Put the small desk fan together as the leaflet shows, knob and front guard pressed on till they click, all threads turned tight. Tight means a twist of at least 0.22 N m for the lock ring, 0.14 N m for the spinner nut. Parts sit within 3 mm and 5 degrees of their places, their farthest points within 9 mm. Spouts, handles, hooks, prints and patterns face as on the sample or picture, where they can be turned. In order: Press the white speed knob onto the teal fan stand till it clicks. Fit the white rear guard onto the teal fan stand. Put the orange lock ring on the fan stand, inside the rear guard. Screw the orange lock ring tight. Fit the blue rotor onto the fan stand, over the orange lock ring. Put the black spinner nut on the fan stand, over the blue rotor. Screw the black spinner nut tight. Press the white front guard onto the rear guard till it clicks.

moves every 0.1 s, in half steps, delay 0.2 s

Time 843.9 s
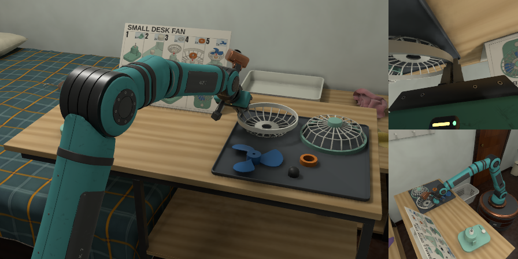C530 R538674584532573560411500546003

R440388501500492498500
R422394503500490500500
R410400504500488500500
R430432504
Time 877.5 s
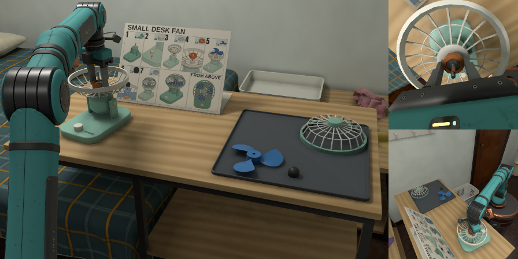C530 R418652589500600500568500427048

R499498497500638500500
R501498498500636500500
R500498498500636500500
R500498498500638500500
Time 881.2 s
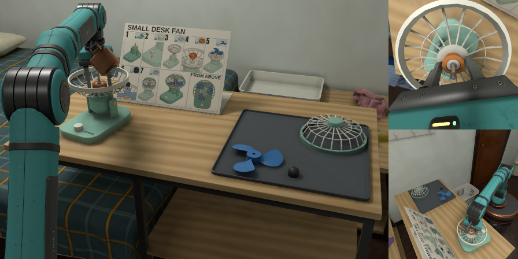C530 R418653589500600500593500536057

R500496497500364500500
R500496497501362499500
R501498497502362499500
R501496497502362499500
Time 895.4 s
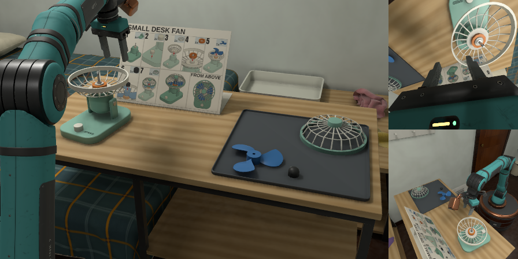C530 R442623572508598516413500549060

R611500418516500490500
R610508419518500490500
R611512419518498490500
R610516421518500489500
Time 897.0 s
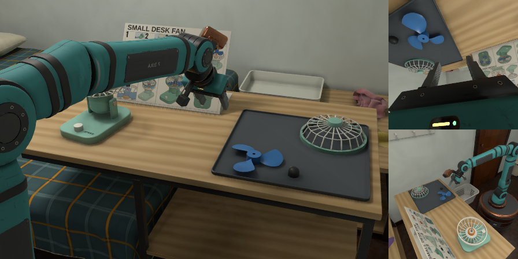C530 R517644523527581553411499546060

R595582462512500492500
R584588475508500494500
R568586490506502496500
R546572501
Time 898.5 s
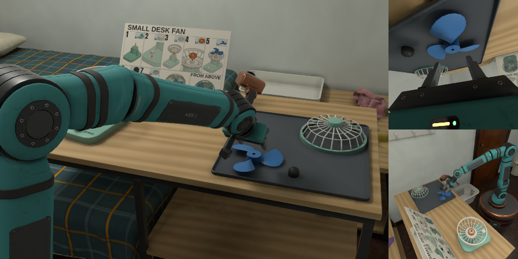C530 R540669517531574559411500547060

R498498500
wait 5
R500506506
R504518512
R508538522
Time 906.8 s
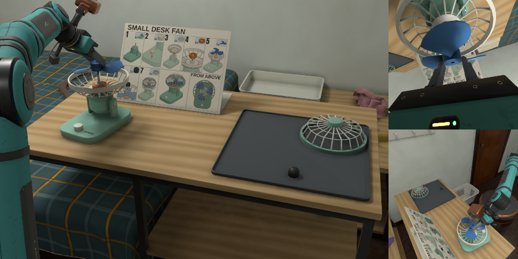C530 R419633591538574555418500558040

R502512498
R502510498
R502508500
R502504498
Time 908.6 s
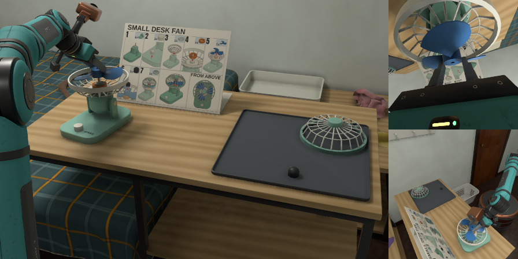C530 R419638591539574555419500558040

R499520496
R499514496
R502506498
hold
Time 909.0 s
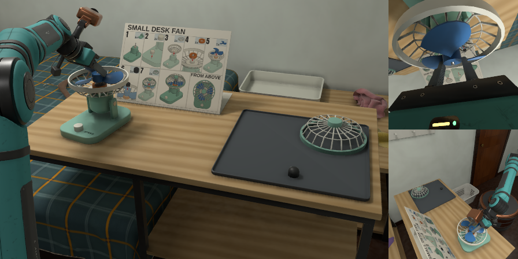C530 R419643591539574555419500558040

R502498498
hold
hold
R500498498500500500516
hold
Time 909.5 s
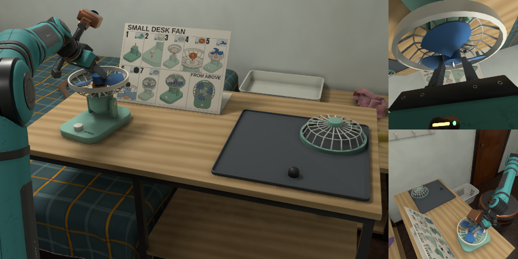C530 R419643591539574555419500558040

hold
hold
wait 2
R499484494
R498470486
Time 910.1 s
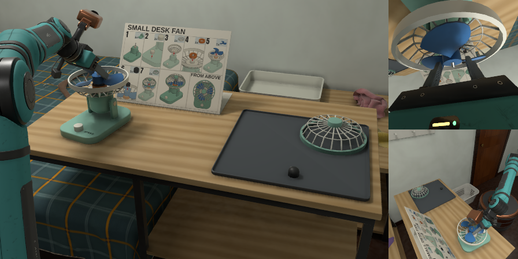C530 R419644591539574555419500558056

R504444471500498500500
R519428457498496502500
R545424442495492505500
R572432431491490505500
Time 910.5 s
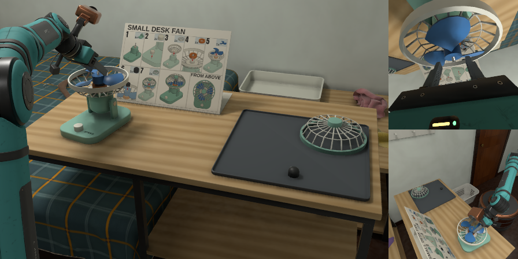C530 R420636587538575555418500557056

R592448425489486507500
R603460425487484507500
R609472425487482509500
R613480429487482507500
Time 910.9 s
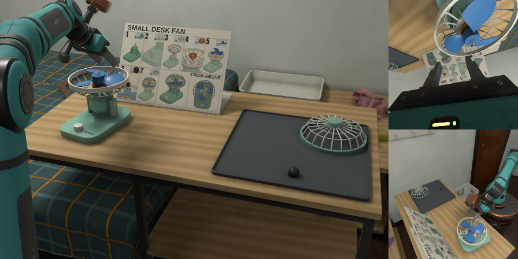C530 R434627576531579553414500551056

R614488430484482507500
R615492430484482507500
R616496432484482507500
R616498431484482506500
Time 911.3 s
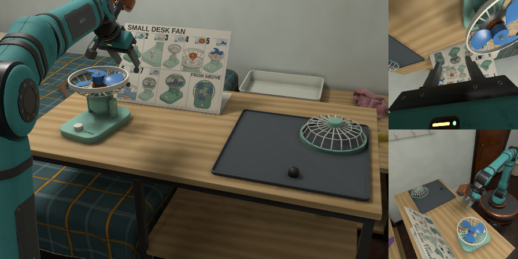C530 R453625564522585548409500541056

R617502433484484506500
R618504432484484506500
R619508434484484506500
R617510432484482504500
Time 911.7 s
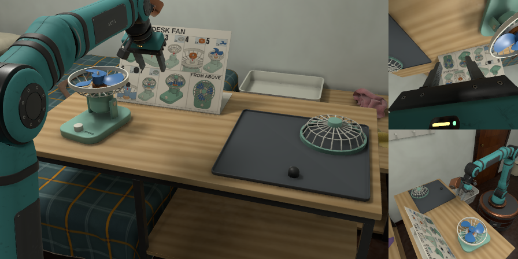C530 R473625553514590542405500531056

R618514434484482504500
R617516435484482503500
R618520436484482503500
R618522436484482503500
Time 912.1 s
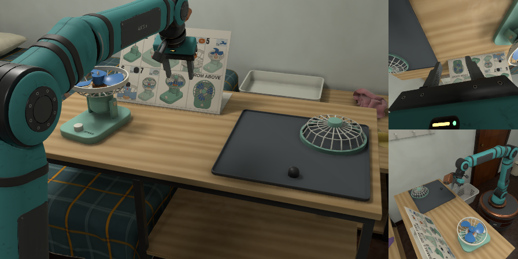C530 R494628542507594534402500521056

R617526437484482501500
R616526436484484501500
R615530437482484500500
R615534438482484500500
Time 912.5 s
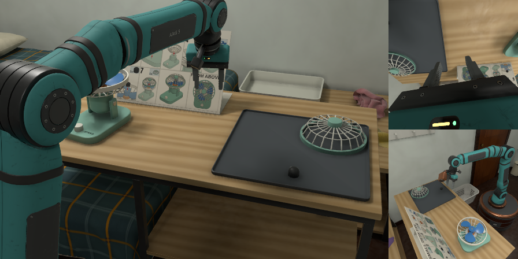C530 R514632531502597526400500510056

R616538438482482500500
R616540439484482500500
R612546440482482500500
R611552440482482498500
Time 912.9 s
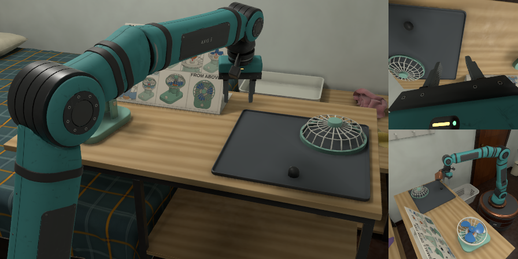C530 R534639521500599516400500499056

R607558443482482497500
R603564445484484498500
R597574449486486498500
R589584452488490498500
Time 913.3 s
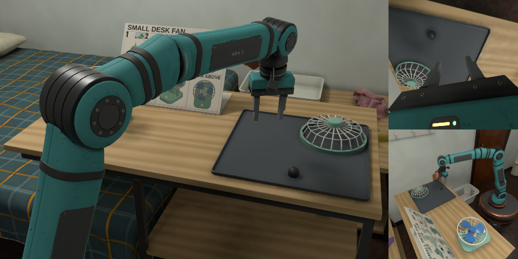C530 R553649511499600506401500489056

R572590461492492499500
R552592470
R527576482498498498500
R512554490
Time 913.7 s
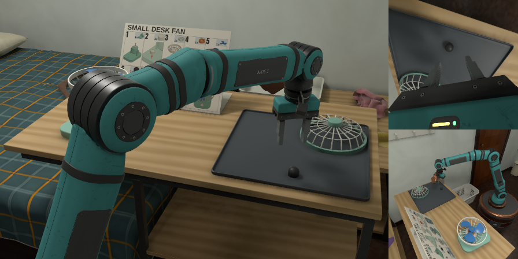C530 R567665504499600501401499483056

R501528494
hold
hold
R498498500
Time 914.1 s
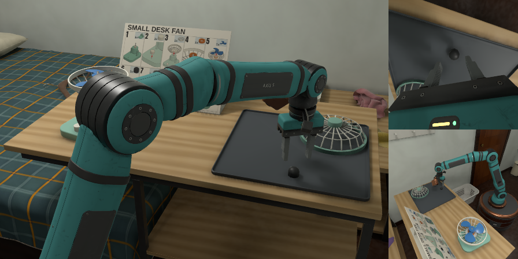C530 R568672503500600500401500483056

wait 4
R494496501
hold
hold
hold
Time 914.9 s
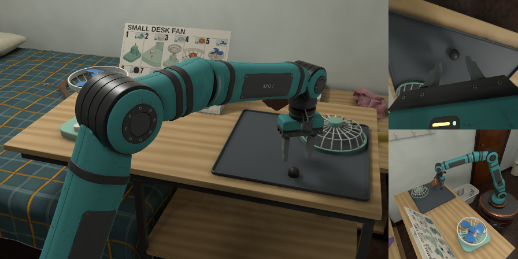C530 R568672503500600500401500483056

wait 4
R498508500
R496524499
R496546497
R496560497
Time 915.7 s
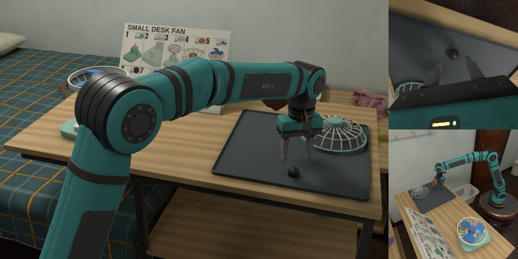C530 R568674503500600500401500483056

R496558497
R498546500
R498524500
R498510500
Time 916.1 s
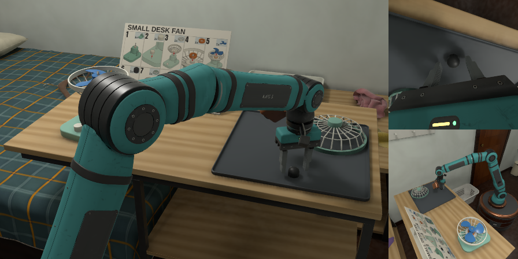C530 R568684503500600500401500483056

hold
hold
R498496500500500500460
R498496500500500500460
R498496500500500500460
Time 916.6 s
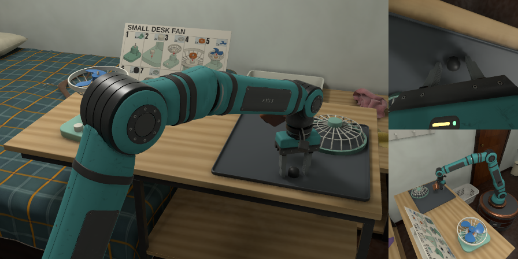C530 R568685503500600500401500483055

R498498498500500500490
R498498498500500500490
R498498500500500500490
hold
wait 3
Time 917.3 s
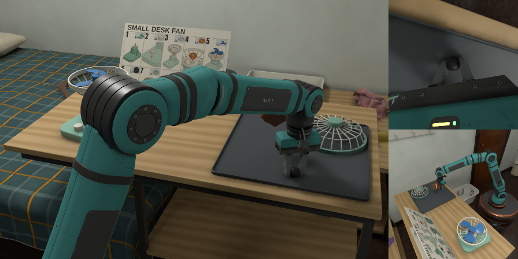C530 R568685503500600500401500483030

R496484499
R496466499
R489434502500496500500
R480408509500494500500
R462390520500486500500
R443386530500480498500
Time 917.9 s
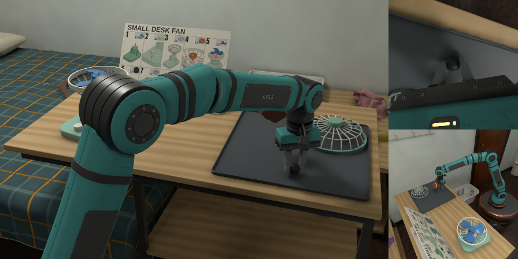C530 R567679503500600500402500482030

R426390540500474498500
R416398547500472500500
R408408552500470500500
R401416555499468502500
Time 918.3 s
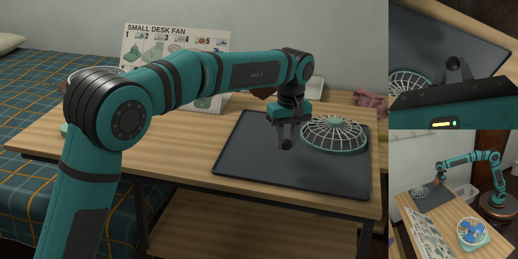C530 R558660508501600500404501470030

R396424558499468502500
R393430559500468500500
R392434560500468500500
R388438561502468501500
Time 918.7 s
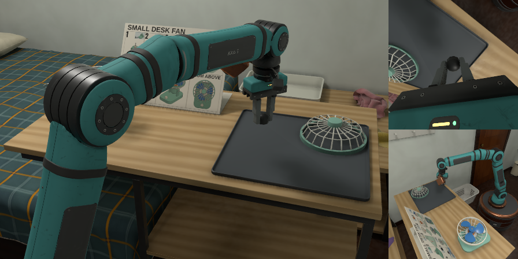C530 R541647518500600500412500453030

R388444562502470501500
R386448565502470501500
R385452563500468500500
R385456565499468502500
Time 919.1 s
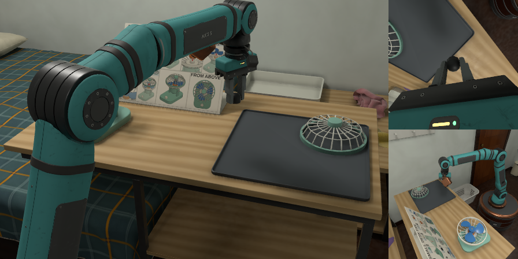C530 R522636529500600500422500437030

R383458563499468501500
R383462566501470501500
R383464567501468501500
R383468566501468502500
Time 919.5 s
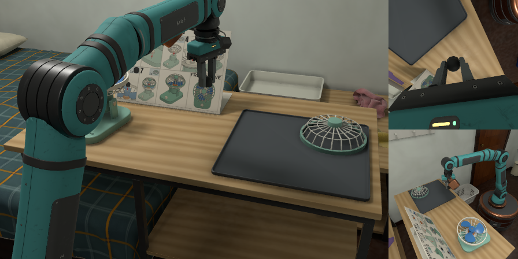C530 R503629540500600500435500424030

R381472564500468500500
R382474565500468500500
R381476566500468500500
R382480567501468502500
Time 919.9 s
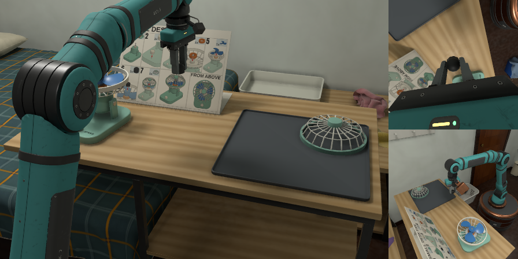C530 R483624552500600500451500413030

R381482567501470502500
R380486565501470502500
R381492566501470502500
R380496566500468500500
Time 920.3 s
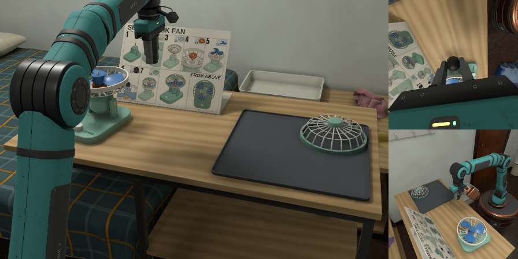C530 R462621564500600500468500405030

R381502566500468500500
R381508565500470500500
R384520563500474502500
R388532563500480502500
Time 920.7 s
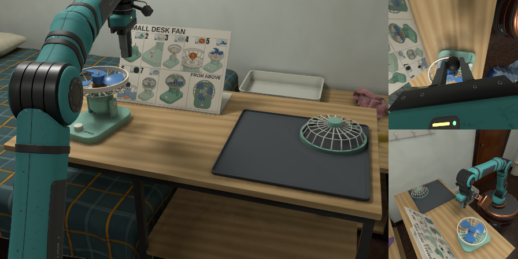C530 R441621576501600500487500401030

R402550555502486502500
R420564545
R449560525
R474546512500498500500
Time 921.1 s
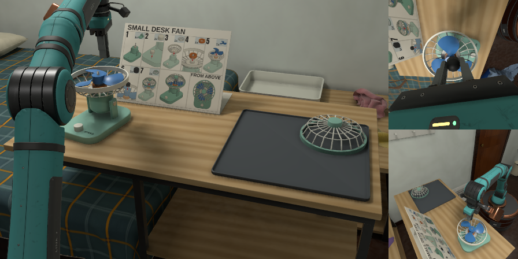C530 R423628587500600500498500400030

R490524502
hold
hold
R502498496
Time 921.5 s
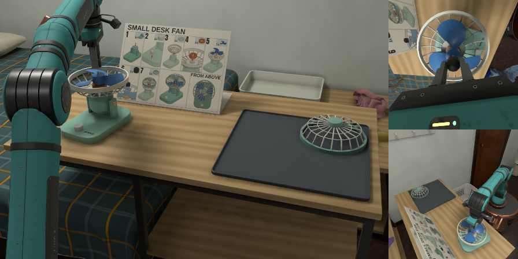C530 R418636590500600500500500400030

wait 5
R502496496
R504496496
hold
hold
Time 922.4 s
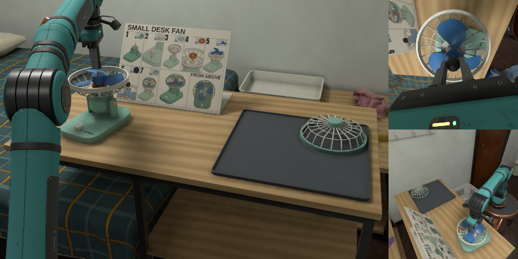C530 R418636589500600500500500400030

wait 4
R500502496
R502510496
R502514496
R502514496
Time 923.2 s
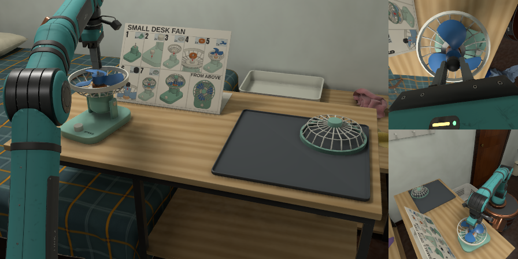C530 R418636589500600500500500400030

R500510496
R500510496
R500508498
R500508498
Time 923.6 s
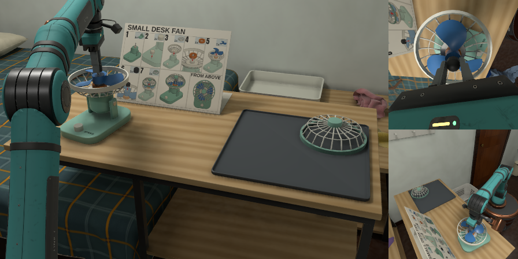C530 R418639589500600500500500400030

hold
hold
hold
R500498496500546500500
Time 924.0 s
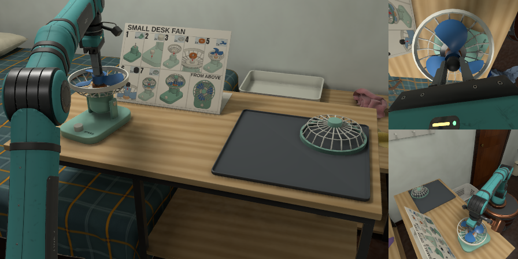C530 R418641589500600500500500400030

R500498496500590500500
R502498496500624500500
R502498498500634500500
R501498497500638500500
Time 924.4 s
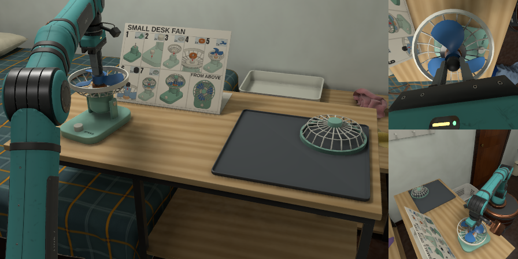C530 R418641589500600500469500405030

R500498497500638500500
R500498497500636500500
R500498496500636500500
R501498496500636500500
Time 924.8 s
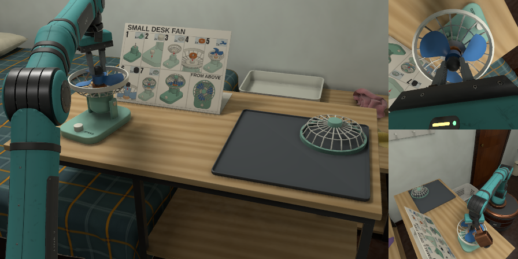C530 R418641589500600500409500458030

R501498496500636500500
R502498496500636500500
R501498496500636500500
R500498496500636500500
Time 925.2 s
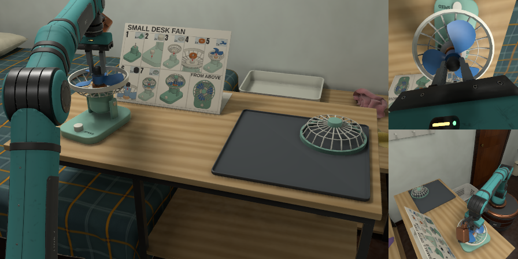C530 R418641589500600500407500537030

R500498497500636500500
R501498496500636500500
R500498496500636500500
R501498496500636500500
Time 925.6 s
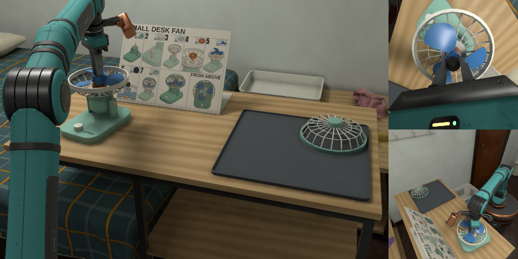C530 R418641589500600500463500593030

R500498496500636500500
R499498496500636500500
R501498496498636501500
R500498496498636501500
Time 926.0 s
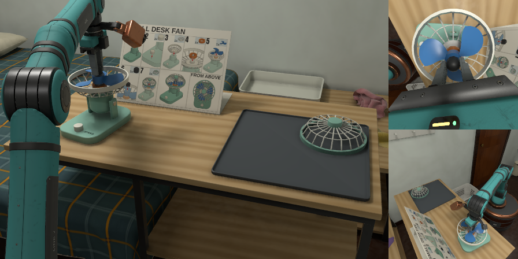C530 R418641589500600500542499591030

R500498497499628501500
R501498496499592502500
hold
hold
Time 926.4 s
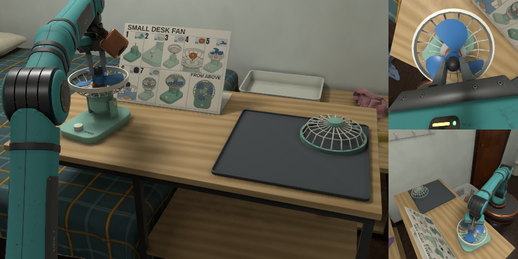C530 R418641589500600500594500534030

hold
hold
hold
R501498496500500500510
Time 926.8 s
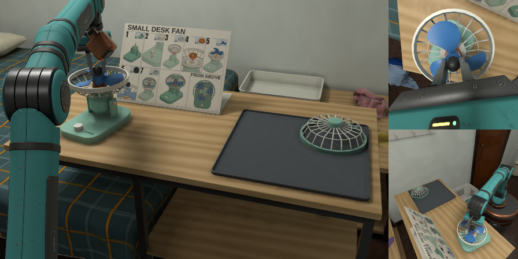C530 R418641589500600500598500522030

R501498496500500500509
hold
hold
R500496498500474500500
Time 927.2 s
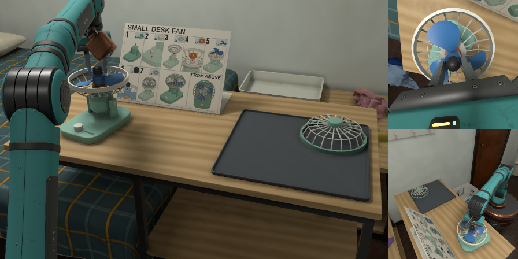C530 R418641589500600500598500521039

R500496498500432500500
R500496498500394500500
R501496498500374500500
R499496497500366500500
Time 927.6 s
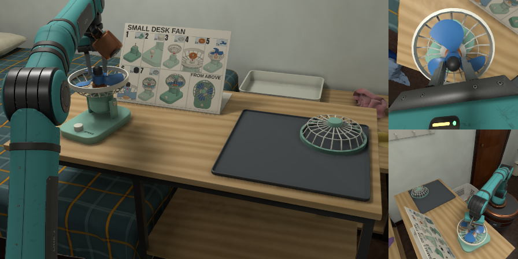C530 R418641589500600500586500551039

R500496497501366501500
R499496496501364502500
R500496496502366499500
R501496496502366500500
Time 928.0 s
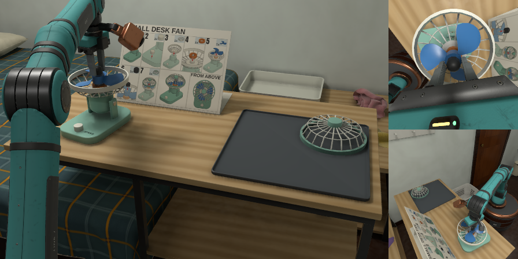C530 R418641589500600500523500597039

R502496498502366500500
R502496498502364500500
R501498498502364501500
R500496496502366501500
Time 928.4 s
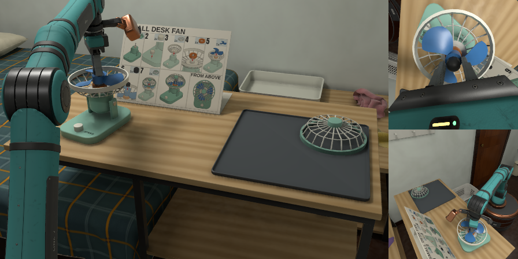C530 R418641589500600500446500584039

R500496497500366500500
R501496497500366500500
R501498497500366500500
R502496498500366502500
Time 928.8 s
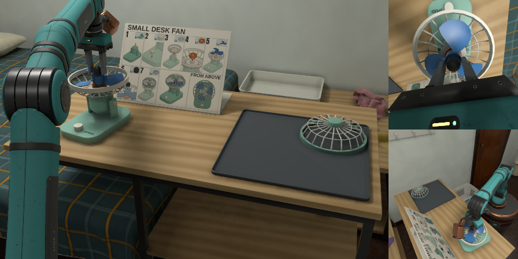C530 R418641589500600500402500519039

R502496496502366502500
R500496498502364502500
R501496498500364500500
R501496498500364500500
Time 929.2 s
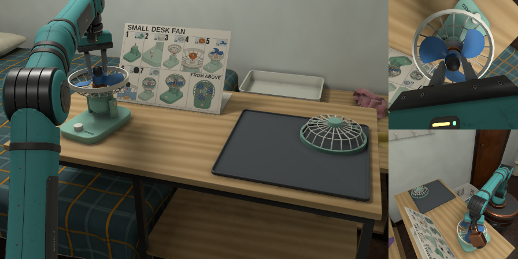C530 R418641589500600500418500442039

R500498497500366500500
R501496497500366500500
R501496497500366500500
R502496498500366500500
